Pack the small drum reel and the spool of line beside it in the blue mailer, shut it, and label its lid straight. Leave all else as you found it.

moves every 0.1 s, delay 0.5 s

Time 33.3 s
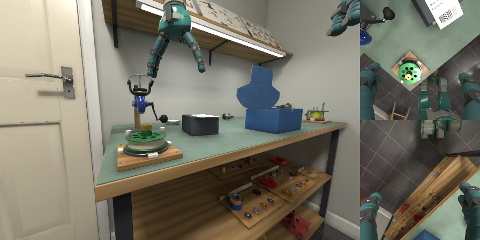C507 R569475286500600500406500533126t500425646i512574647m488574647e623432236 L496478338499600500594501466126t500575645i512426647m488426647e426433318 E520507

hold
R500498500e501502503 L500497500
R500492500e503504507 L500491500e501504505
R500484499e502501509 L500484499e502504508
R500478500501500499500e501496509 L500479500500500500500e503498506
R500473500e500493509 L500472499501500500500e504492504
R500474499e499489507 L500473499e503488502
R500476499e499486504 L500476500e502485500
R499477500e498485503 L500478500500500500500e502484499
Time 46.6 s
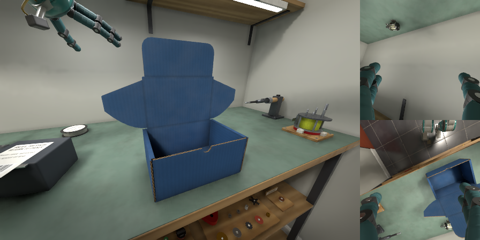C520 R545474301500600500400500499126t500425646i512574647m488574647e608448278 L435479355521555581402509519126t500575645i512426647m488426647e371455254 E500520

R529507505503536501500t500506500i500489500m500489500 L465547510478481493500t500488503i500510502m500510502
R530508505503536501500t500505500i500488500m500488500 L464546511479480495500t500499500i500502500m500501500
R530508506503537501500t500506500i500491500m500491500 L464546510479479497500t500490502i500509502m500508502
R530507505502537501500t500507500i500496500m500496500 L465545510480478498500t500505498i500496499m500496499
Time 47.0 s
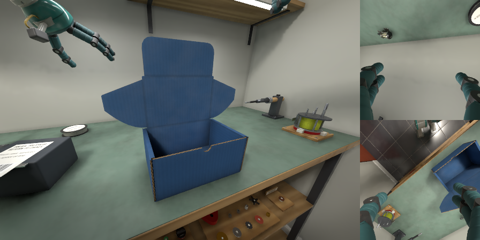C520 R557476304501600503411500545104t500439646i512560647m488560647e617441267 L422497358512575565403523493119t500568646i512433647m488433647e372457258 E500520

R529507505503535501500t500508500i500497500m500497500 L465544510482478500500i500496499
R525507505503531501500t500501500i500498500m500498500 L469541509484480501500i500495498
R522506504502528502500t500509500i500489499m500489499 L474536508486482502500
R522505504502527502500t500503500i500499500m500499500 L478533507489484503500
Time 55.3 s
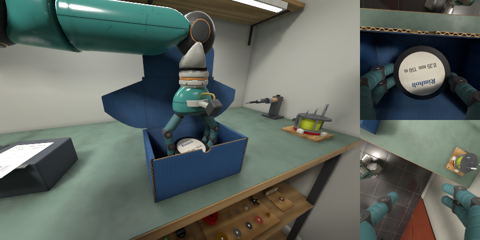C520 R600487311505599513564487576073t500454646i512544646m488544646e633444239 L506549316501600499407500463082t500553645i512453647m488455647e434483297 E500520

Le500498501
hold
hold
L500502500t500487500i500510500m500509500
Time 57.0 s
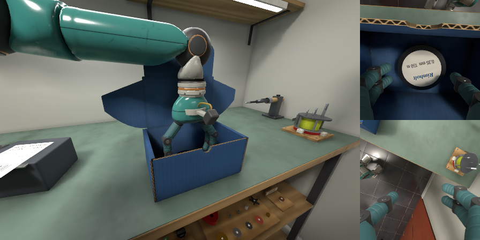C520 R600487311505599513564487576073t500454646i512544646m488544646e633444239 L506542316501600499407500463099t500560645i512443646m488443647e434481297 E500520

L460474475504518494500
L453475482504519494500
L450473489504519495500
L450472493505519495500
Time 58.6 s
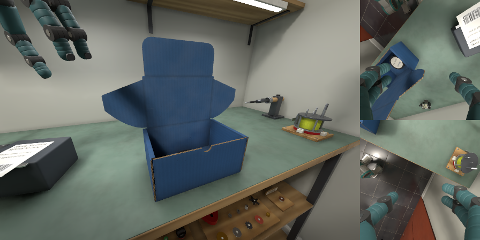C520 R600487311505599513564487576073t500454646i512544646m488544646e633444240 L450496301528596511412521543099t500559645i512443646m488443647e372456257 E500520

B500493516
B500488528
B500483538
B500478548
B501474557
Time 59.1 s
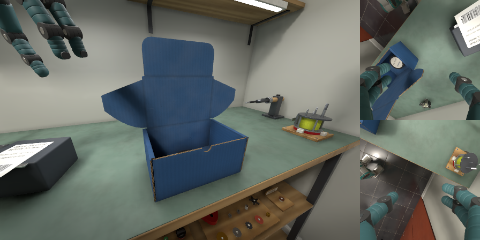C520 R600487311505599513564487576073t500454646i512544646m488544646e633444240 L450496302528596511412520543099t500559645i512443646m488443647e372456256 E500520

B501471564
B502469569
B502467573
B502466576
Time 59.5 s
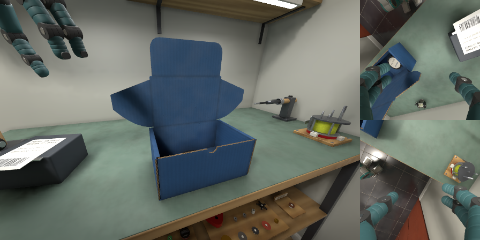C520 R600487311505599513564487576073t500454646i512544646m488544646e634444242 L450496302528595511412520543099t500559645i512443646m488443647e372456254 E500520

B502466577
B502466575
B501467572
B501470567
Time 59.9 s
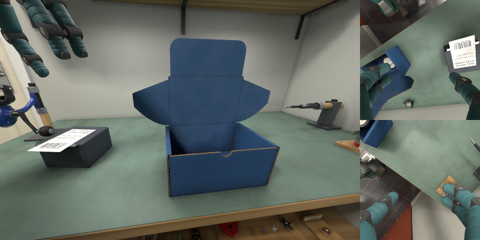C520 R600487311505599513564487576073t500454646i512544646m488544646e633444240 L450496302528595511412520543099t500559645i512443646m488443647e372456257 E500520

B501473561
B501476553
R499500501 B501480545
B500485535
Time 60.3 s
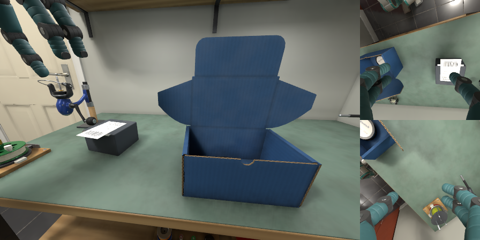C520 R600487311505599513564487576073t500454646i512544646m488544646e633444243 L450496302528595511412520543099t500559645i512443646m488443647e372456253 E500520

B500489524
B500494512
L499500500
hold
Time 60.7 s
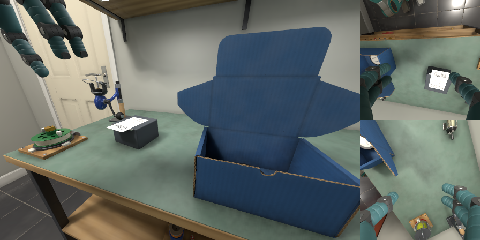C520 R600487311505599513564487576073t500454646i512544646m488544646e633444240 L450496302527596511412520543099t500559645i512443646m488443647e371456256 E500520

hold
hold
hold
R501510513
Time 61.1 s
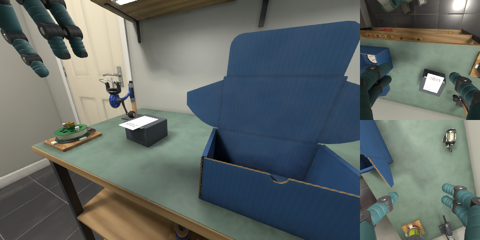C520 R600487312505599513564487576073t500454646i512544646m488544646e633444240 L450496302527596511412520543099t500559645i512443646m488443647e371456256 E500520

R500521526501500501500
R500530537502500502500
R501534544502501502500
R502536548502501502500
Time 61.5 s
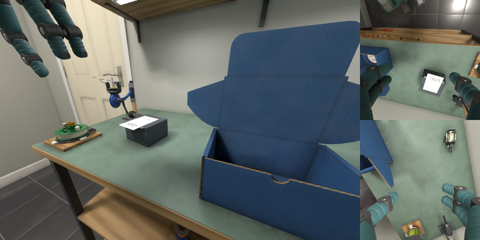C520 R600487311505599513564487576073t500454646i512544646m488544646e633444240 L450496302527596511412520543099t500559645i512443646m488443647e372456256 E500520

R501536549503500502500
R501535549503500502500
R501535549503501501500e480517535
R501535549503501501500e476518536
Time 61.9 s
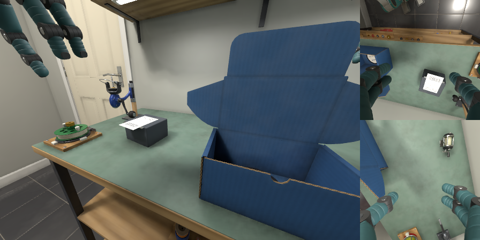C520 R600499327503599514565487575073t500454646i512544646m488544646e630449250 L450496302527596511412520543099t500559645i512443646m488443647e372456256 E500520

R501533549503500502500e472521537
R501534547503500502500
R501534544503500501500
R501532531503500501500
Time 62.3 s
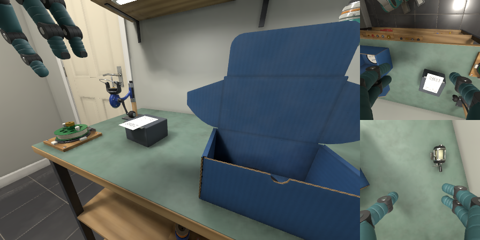C520 R600513345500599517566488574073t500454646i512544646m488544646e622457266 L450496302527596511412520543099t500559645i512443646m488443647e372456256 E500520

R500529517
R501518507
R500506502501501500500
hold
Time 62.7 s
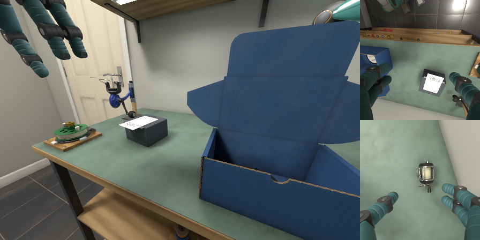C520 R601529366497598520566487574073t500454646i512545646m488545646e608467282 L450496302527596511412520543099t500559645i512443646m488443647e372456256 E500520

hold
R501508500t500502499i500497500m500497500
R501516500500499500500t500504499i500495500m500495500
R500519500t500505499i500495500m500495500
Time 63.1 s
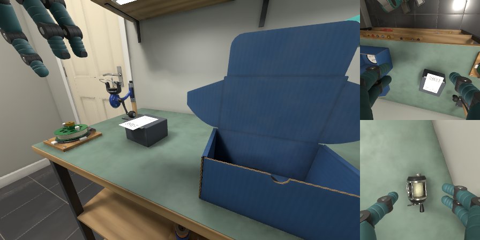C520 R601539373496598521566486573073t500454646i512545646m488545646e603473286 L450496302527596511412520543099t500559645i512443646m488443647e372456256 E500520

R499518500t500505500i500495500m500495500
R499518500t500505500i500495500m500495500
R500516500500499500500t500505500i500495500m500495500
R500510499t500505500i500495500m500495500
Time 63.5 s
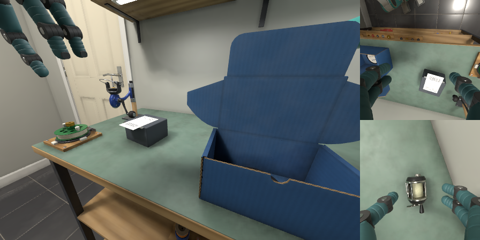C520 R601541372496598522567486573072t500455646i512544646m488544646e603475286 L450496302527596511412520543099t500559645i512443646m488443647e372456257 E500520

Rt500505500i500495500m500495500
Rt500505500i500495500m500495500
Rt500504500i500495500m500495500
Rt500504500i500495500m500495500
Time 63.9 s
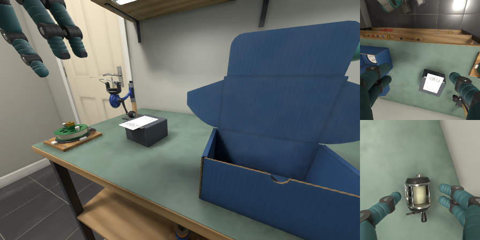C520 R601549372496598522566486574060t500461645i512538646m488538646e601479286 L450496302527596511412520543099t500559645i512443646m488443647e372456256 E500520

Rt500504500i500495500m500495500
Rt500504500i500495500m500495500
Rt500499500i500501500m500495500
Rt500502500i500498500m500499500
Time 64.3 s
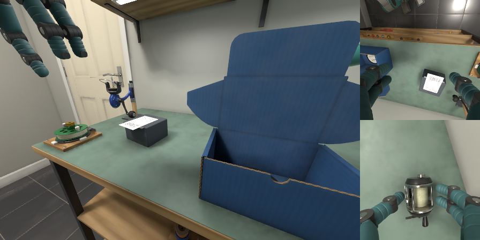C520 R601551372496598522566486574049t500466645i512532646m488532646e601479286 L450496302527596511412520543099t500559645i512443646m488443647e372456256 E500520

Rt500506499i500495499m500496499
Rt500511497i500492498m500494498
hold
R500499500t500511497i500492498m500493498
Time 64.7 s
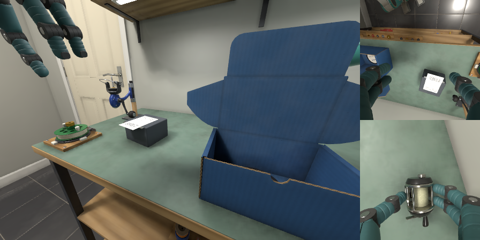C520 R601551372496598522566486574043t500469645i512529647m488528647e601479286 L450496302527596511412520543099t500559645i512443646m488443647e372456256 E500520

R500492500t500510498
R500483500
R500477498
R500474492500498500500e514481492
R499472480500495500500t500507498i500493499m500494499
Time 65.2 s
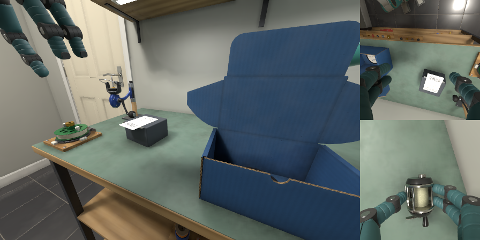C520 R601551372496598522566486574041t500470645i512528646m488527646e601479286 L450496302527596511412520543099t500559645i512443646m488443647e372456256 E500520

R499471467500492500500t500505500i500495500m500495500
R499472460499490500500t500498503i500501502m500501502
R499482473499493500500t500499503i500499502m500499502
Rt500501502i500498501m500498501
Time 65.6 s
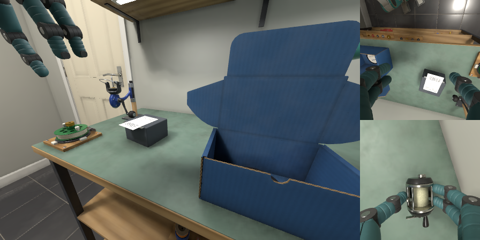C520 R601543371496598522565486575029t500477644i512523645m488523645e605474284 L450496302527596511412520543099t500559645i512443646m488443647e372456256 E500520

Rt500504500i500496500m500496500
Rt500505500i500495500m500495500
Rt500505500i500496500m500496500
Rt500505500i500496500m500496500
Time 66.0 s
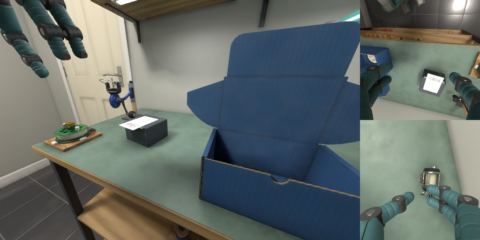C520 R600530358494597522555485582024t500479645i512520646m488520646e619465272 L450496301527596511412520543099t500559645i512443646m488443647e372456257 E500520

Rt500505500i500495500m500495500
Rt500505500
Rt500505500i500495500m500496500
Rt500505500i500495500m500495500
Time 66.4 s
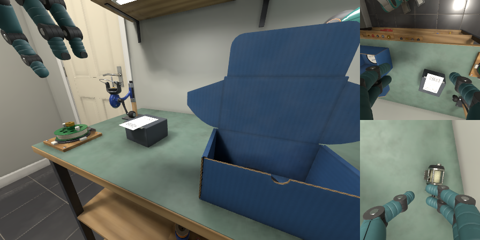C520 R600531357493598521555486582016t500483645i512516646m488516646e619465272 L450496302527596511412520543099t500559645i512443646m488443647e372456256 E500520

Rt500505500i500495500
R500501502t500490500i500508500m500508500
R501504506500502500500t500480500i500518500m500517500
R502506509500503500500t500474500i500526500m500524500
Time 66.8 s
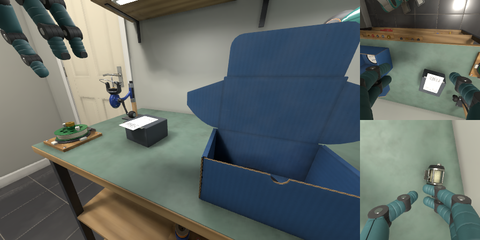C520 R600531357493598521555486582004t500490645i512511647m488511646e619465272 L450496302527596511412520543099t500559645i512443646m488443647e372456256 E500520

R502506510500503500500t500471500i500527500m500527500
R502505510500503500500t500475500i500525500m500526500
R502505510500503500500m500518500
R501506511501503500500
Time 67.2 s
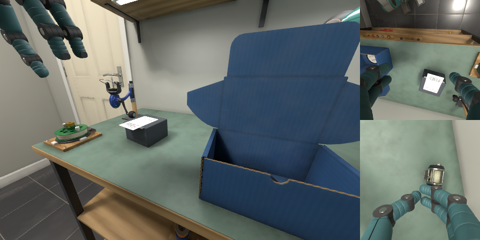C520 R600531358493598521555486582005t500489646i512510647m488511646e618466273 L450496302527596511412520543099t500559645i512443646m488443647e372456256 E500520

R501506511501503500500
R502506510500503500500
R502505511500503500500
R502505511500503500500
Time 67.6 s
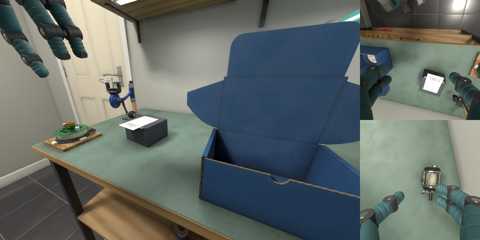C520 R601534363494598521560487579071t500455646i512543647m488543647e614468277 L450496301527596511412520543099t500559645i512443646m488443647e372456256 E500520

R502505511500503500500
R501505510501503500500
R501505509501503500500
R501504507
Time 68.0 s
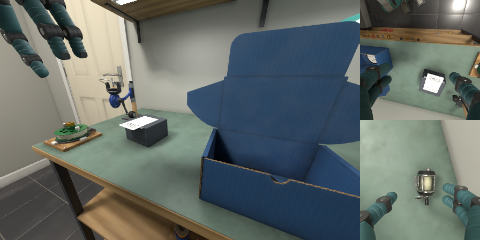C520 R602537368495598521563487576077t500452646i512546647m488547647e609471281 L450496302527596511412520543099t500559645i512443646m488443647e372456256 E500520

R500502504
hold
hold
R501509500500501499500t500504500i500497500m500497500
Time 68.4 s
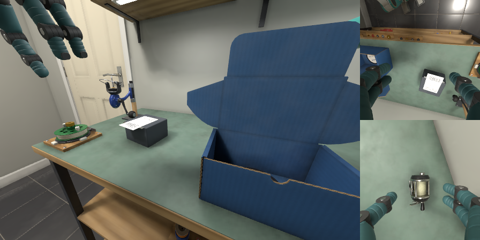C520 R602539372496597522567487573078t500452646i512546647m488547647e604473285 L450496302527596511412520543099t500559645i512443646m488443647e372456256 E500520

R501518499500502499500t500505500i500495500m500495500
R501522499
R501521499500501500500t500504500i500495500m500495500
R501520499500502500500t500504500i500495500m500495500
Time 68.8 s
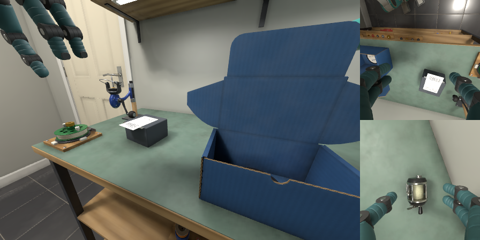C520 R602540373496597522567486573078t500452646i512546647m488547647e603474286 L450496302527596511412520543099t500559645i512443646m488443647e372456256 E500520

R501518498t500504500i500495500m500495500
R500511499500501500500t500505500i500495500m500495500
Rt500505500i500495500m500495500
Rt500505500i500495500m500495500
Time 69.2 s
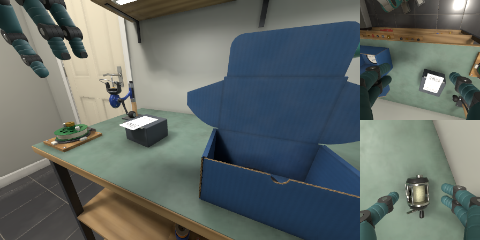C520 R603547373497597522568486572069t500456646i512542647m488543647e602478286 L450496301527596511412520543099t500559645i512443646m488443647e372456256 E500520

Rt500505500i500495500m500495500
Rt500505500i500495500m500495500
Rt500505500i500495500m500495500
Rt500505500i500495500m500495500
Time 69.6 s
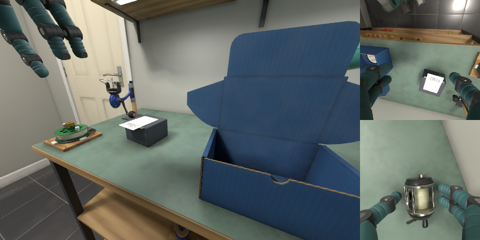C520 R603553372497598522570486570059t500461646i512537647m488537647e601481286 L450496301527596511412520543099t500559645i512443646m488443647e372456256 E500520

Rt500506500i500495500m500494500
Rt500506500i500495500m500494500
Rt500506500i500495500m500499500
Rt500502499i500499499m500499499
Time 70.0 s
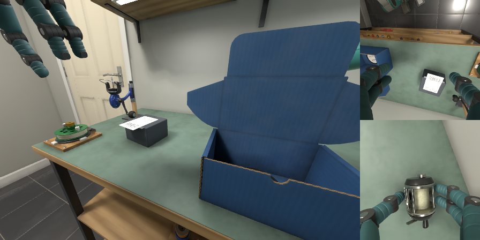C520 R603553372498598522570486570047t500468646i512531647m488531647e601481286 L450496302527596511412520543099t500559645i512443646m488443647e372456256 E500520

Rt500505498i500496499m500496499
R500499500t500509497i500494498m500491498
R500493500t500511497i500493498m500490498
R500486500i500493498
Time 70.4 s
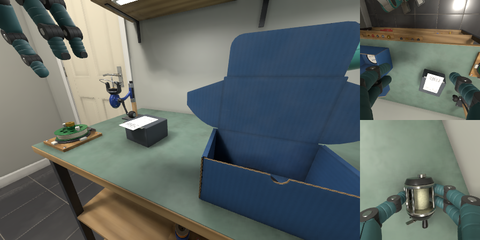C520 R603553372498598522570486570039t500472646i512527647m488527647e601481286 L450496302527596511412520543099t500559645i512443646m488443647e372456256 E500520

R499481498i500492499m500491498
R499479495t500507498i500492498m500492498e511484494
R500478492
R499481491i500492498
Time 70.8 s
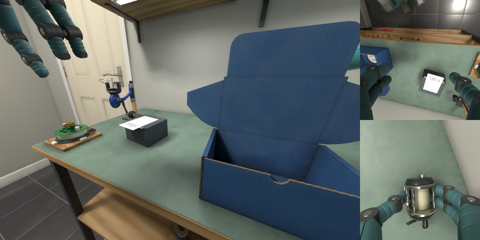C520 R603553372498598522570486570035t500474645i512525646m488527647e601480286 L450496302527596511412520543099t500559645i512443646m488443647e372456256 E500520

R499489495
hold
R500499500
hold
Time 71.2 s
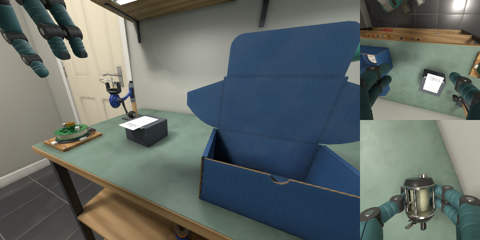C520 R603544370498597522570486570029t500477644i512523646m488524646e606474283 L450496301527596511412520543099t500559645i512443646m488443647e372456256 E500520

R500498498500499500500
R499491487500496500500
R497482475500493500500
R497475465500490500500
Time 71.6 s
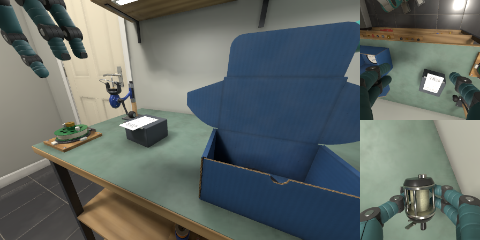C520 R603541369498597522570486570029t500477644i512523646m488524646e608473282 L450496301527596511412520543099t500559645i512443646m488443647e372456256 E500520

R497472460499489500500
R497471458499488500500
R496471459499488501500e522478467
R496472459499488501500e518478468
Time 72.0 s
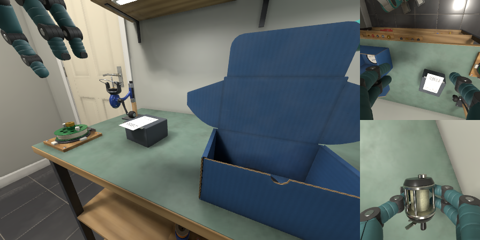C520 R603538365497597522567486573029t500477644i512523646m488524646e614470277 L450496301527596511412520543099t500559645i512443646m488443647e372456256 E500520

R496471459499488500500
R496470459499488500500
R496471459499488500500
R496471459500488501500
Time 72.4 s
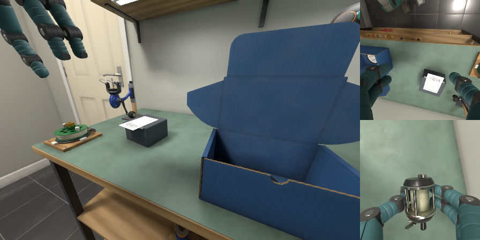C520 R601524346493597521552486584029t500477644i512523646m488524646e626460262 L450496302527596511412520543099t500559645i512443646m488443647e372456256 E500520

R495472459499488501500
R493474458499487500500
R490477457499487500500
R487482456499487501500
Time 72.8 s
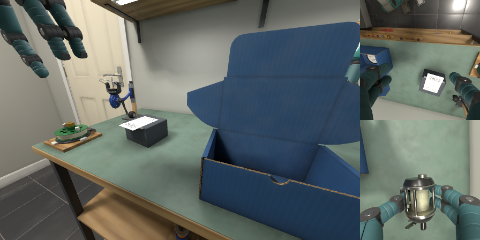C520 R599511328490598519536486592029t500477644i512523646m488524646e632452247 L450496301527596511412520543099t500559645i512443646m488443647e372456256 E500520

R484487456499486501500
R480492456500486500500
R476497457500486500500
R472502462499485500500e500499482
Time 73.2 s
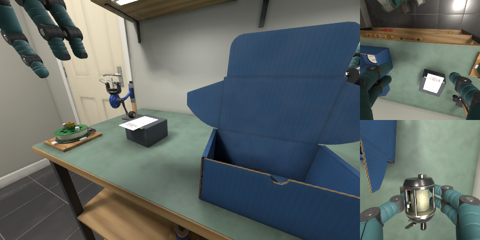C520 R596501312486598517520486597029t500477644i512523646m488524646e635446231 L450496301527596511412520543099t500559645i512443646m488443647e372456256 E500520

R467508469499484501500
R463515484499484501500
R462520498499486500500
R461523509500487500500
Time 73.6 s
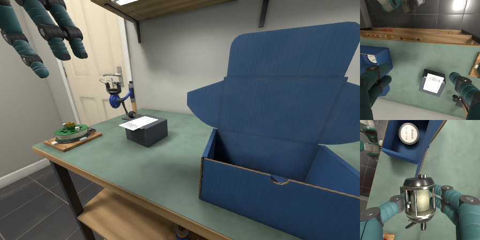C520 R589496292483598514499486599029t500477644i512523646m488524646e635442217 L450496301527596511412520543099t500559645i512443646m488443647e372456256 E500520

R462524515500488500500
R463524517500488500500
R464524517500488500500
R464524516500488500500e482518552
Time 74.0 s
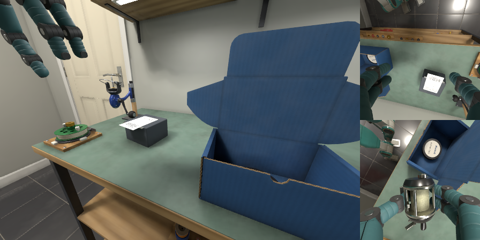C520 R571502281480598508474487596029t500477644i512523646m488524646e635443223 L450496302527596511412520543099t500559645i512443646m488443647e372456257 E500520

R465524516500489500500e480517547
R469520514500490501500e480515538
R475516511500492501500e482513529
R486507506501496500500e491508515
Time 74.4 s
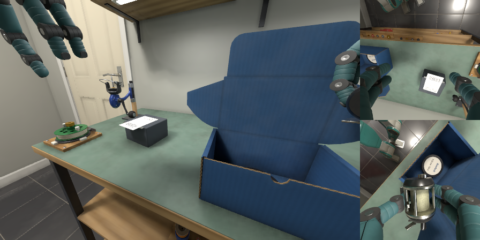C520 R554514288479598504456487589029t500477644i512523646m488524646e632452249 L450496302527596511412520543099t500559645i512443646m488443647e372456256 E500520

Rt500506499m500492497
hold
hold
R500514501
